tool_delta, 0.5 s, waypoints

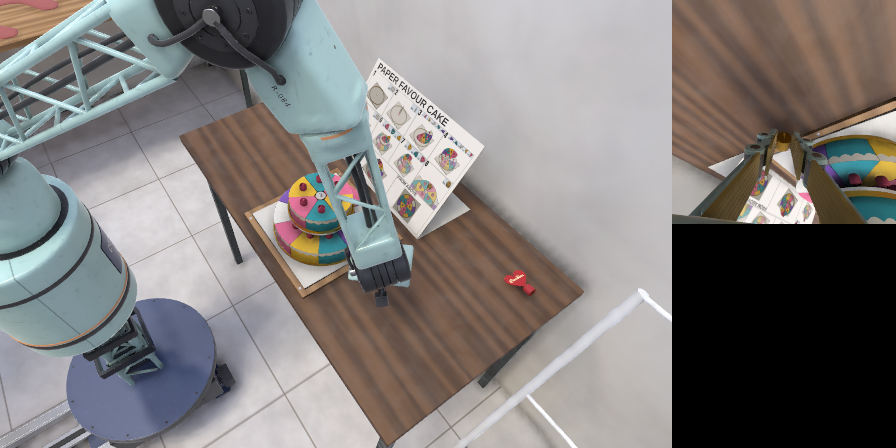R 111 918 562, 11 85 52, -99 2 16, 27. Base. Camera 971, 0 80 60, 100 0 0

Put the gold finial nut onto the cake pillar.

R449520445498492441473 B500500500
